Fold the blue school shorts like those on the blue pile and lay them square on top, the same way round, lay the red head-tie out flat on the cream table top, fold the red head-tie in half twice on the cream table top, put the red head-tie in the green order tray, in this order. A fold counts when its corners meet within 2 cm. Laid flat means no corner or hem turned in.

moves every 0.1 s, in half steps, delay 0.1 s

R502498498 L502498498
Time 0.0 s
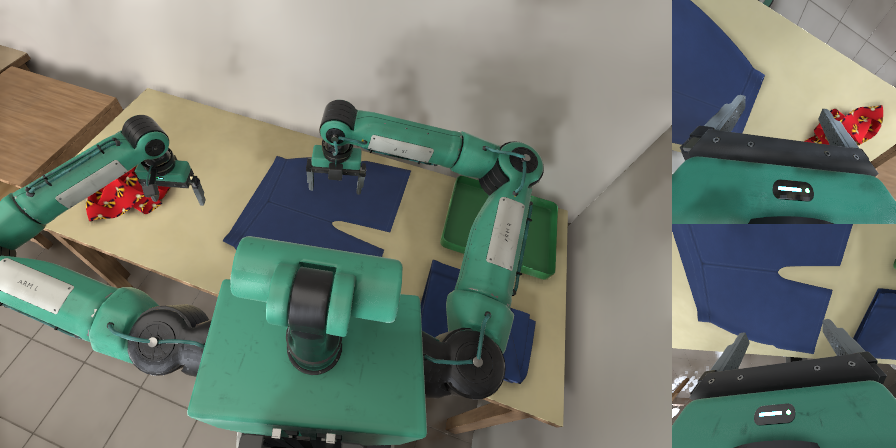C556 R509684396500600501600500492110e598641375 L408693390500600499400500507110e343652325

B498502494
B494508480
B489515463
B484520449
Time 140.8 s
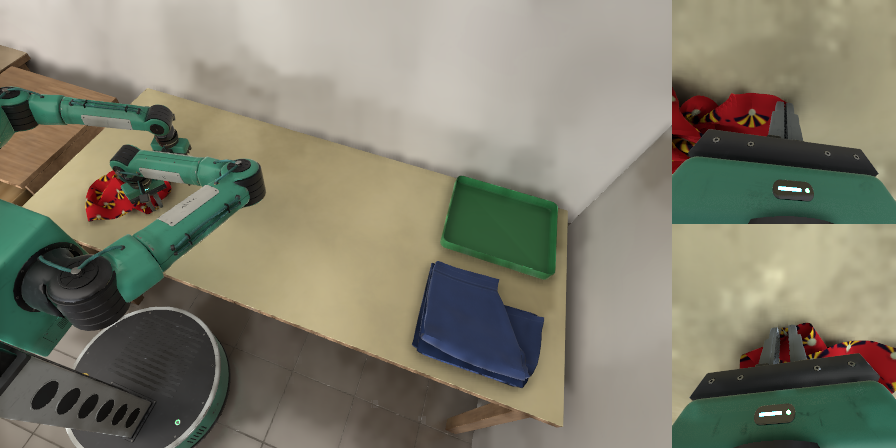C556 R364750425500600500422500438014e450680395 L373750468498600501600502492002e283678454

L497502499
R501504497500500500497
L497504499
R499502498
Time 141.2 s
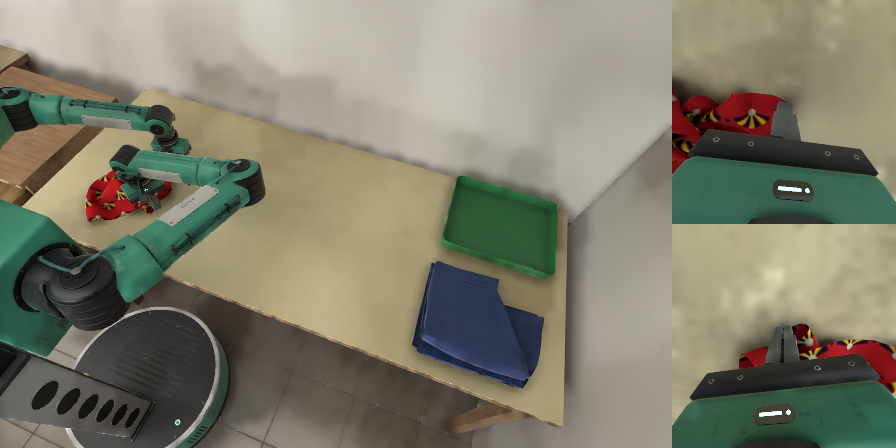C556 R364750425500600500422500438002e450680395 L373750468497600501600503492000e284678454

hold
R500504500500500500497
hold
hold
hold
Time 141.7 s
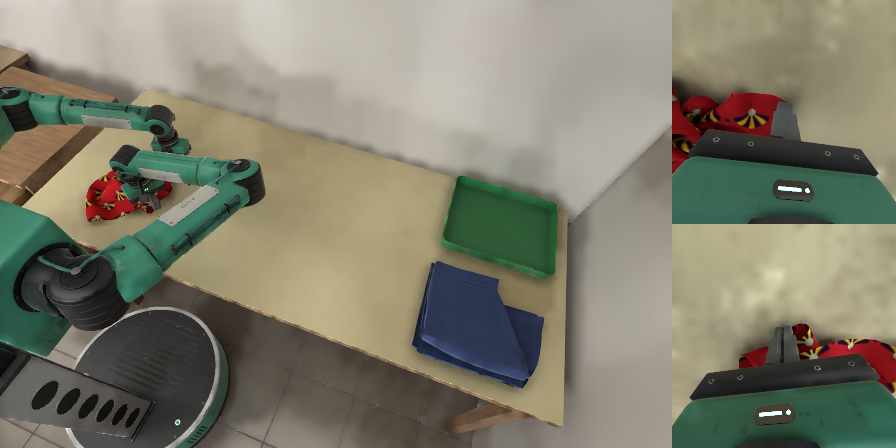C556 R364750425500600500422500438001e450680395 L373750468497600501600503492000e284678454

hold
hold
R501502497
hold
R500504500
L497502499
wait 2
L497494499500500500534
L493490499
L489484501499500498500
L486480502
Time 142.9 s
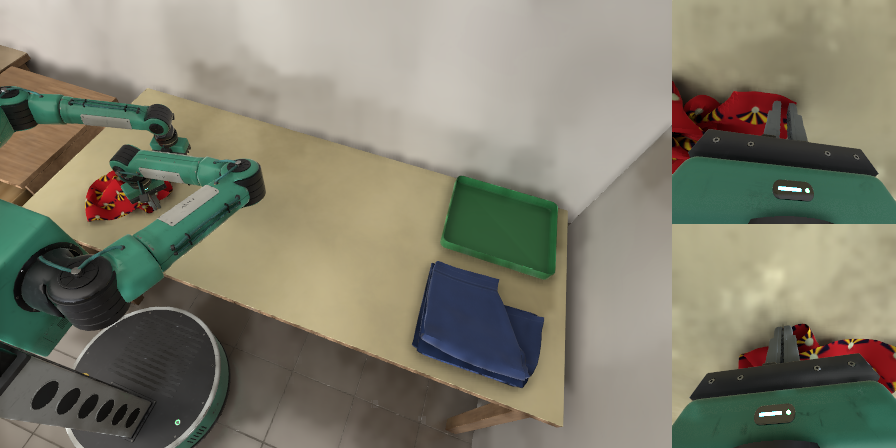C556 R364750425500600500422500438001e450680395 L373749468497600501600503492021e283678454

L482482504499500498500
L482488504498500496500
L484492503
L489494501
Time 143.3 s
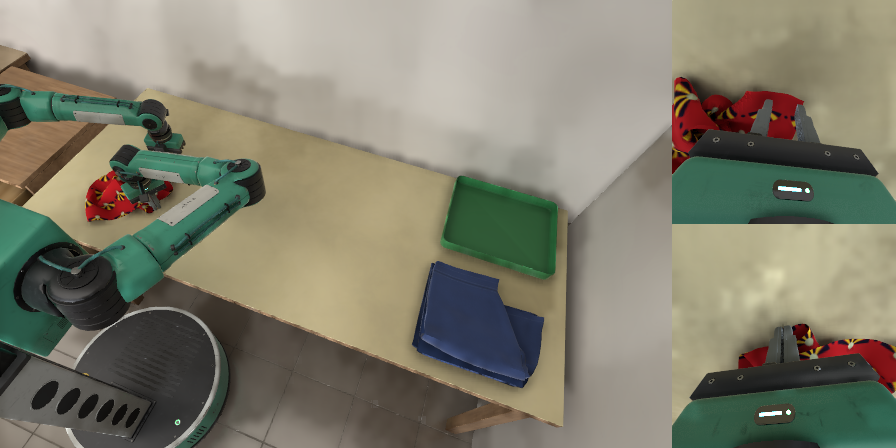C556 R364750425500600500422500438001e450680395 L369746469499600500600501492034e278677455

L494496501
hold
hold
hold
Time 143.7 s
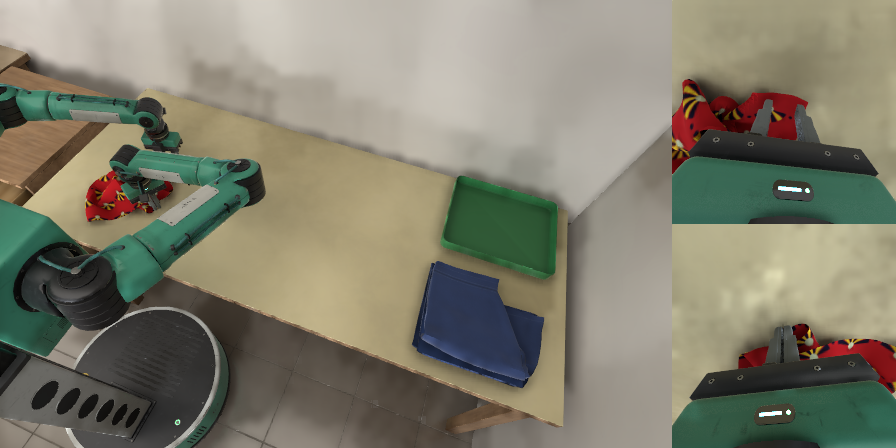C556 R364750425500600500422500438001e450680395 L368745469500600500600500492034e276676455

L505504498
L507510497
L507512497
L507512497502498499500
L507512497
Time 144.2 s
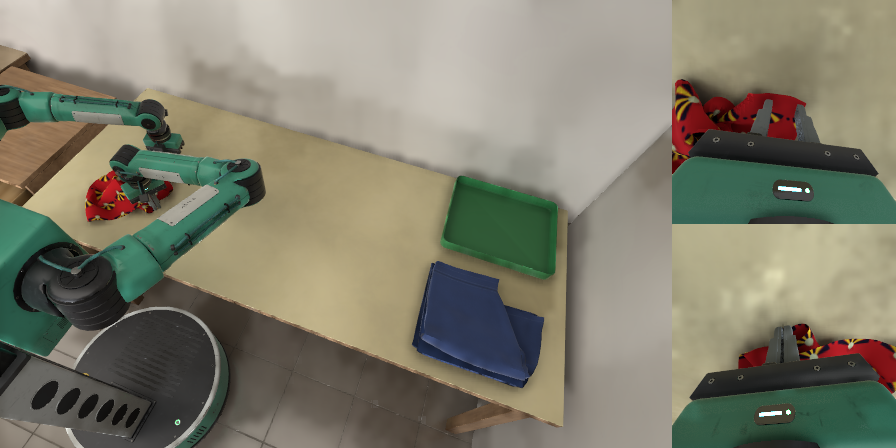C556 R364750425500600500422500438001e450680395 L369747469500600499600500492034e278677455

L507512497
hold
hold
L499498498
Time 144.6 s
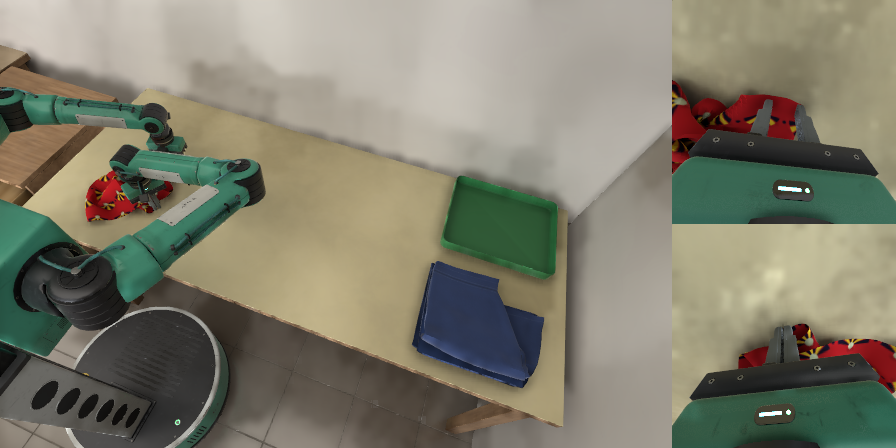C556 R364750425500600500422500438001e450680395 L370750469500600500600500492034e279679454

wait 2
L499502498
L499504498
L499506498
L499506498
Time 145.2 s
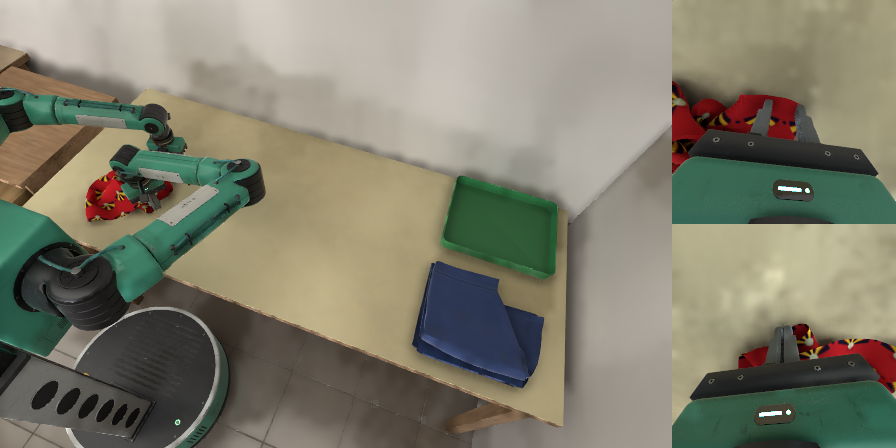C556 R364750425500600500422500438001e450680395 L370750469500600500600500492034e279679454

hold
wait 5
L499504498501500502500
hold
hold
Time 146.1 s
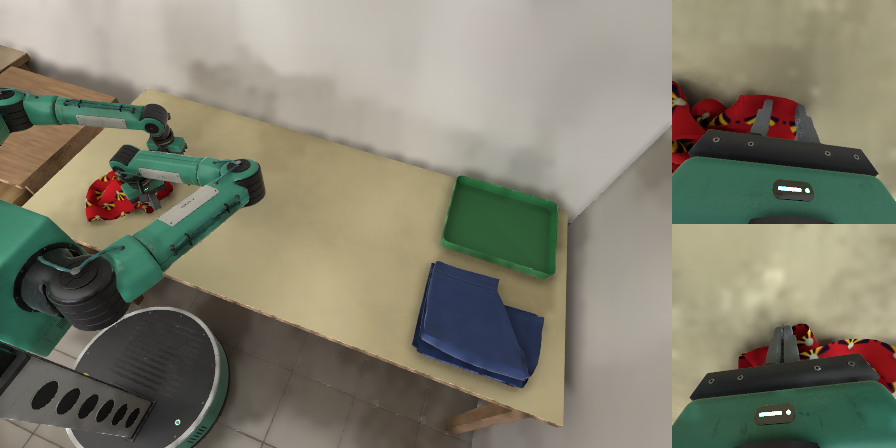C556 R364750425500600500422500438001e450680395 L370750469500600500600500492034e280679454

hold
hold
L499506498498500501492
hold
L499504498
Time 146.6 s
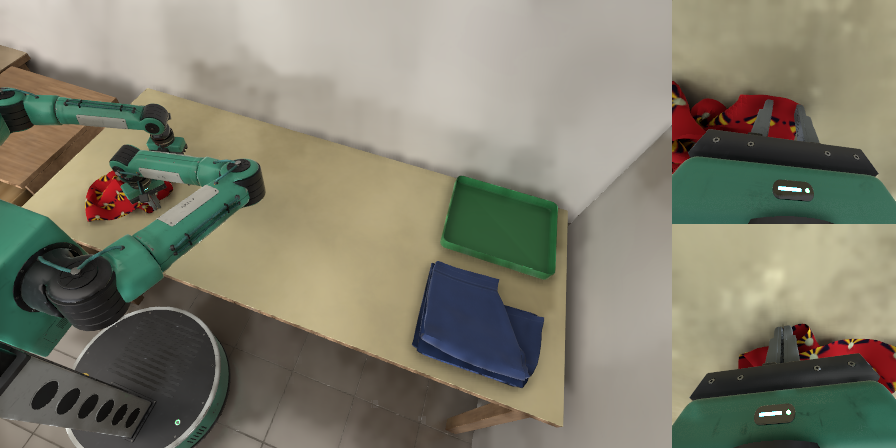C556 R364750425500600500422500438001e450680395 L370750469499600500600501492026e280679454

L499504498501500502492
hold
L497506499500500500492
hold
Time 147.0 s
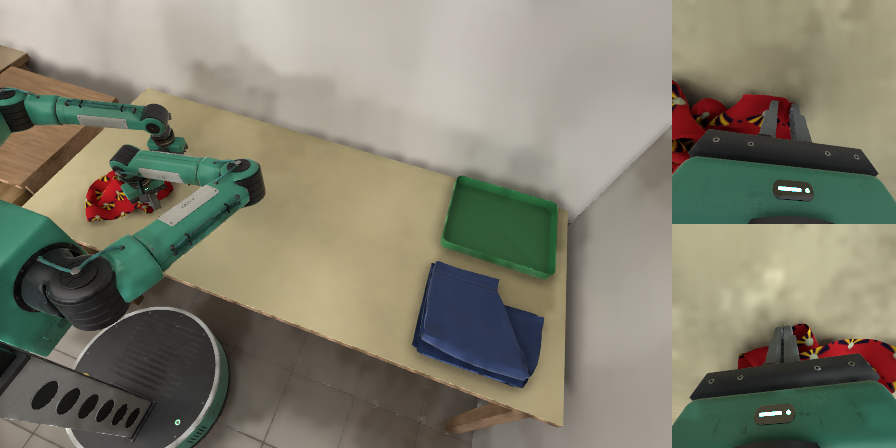C556 R364750425500600500422500438001e450680395 L371750469499600500600501492010e280679454

L497504499500500500496
hold
L497506499501500502497
hold
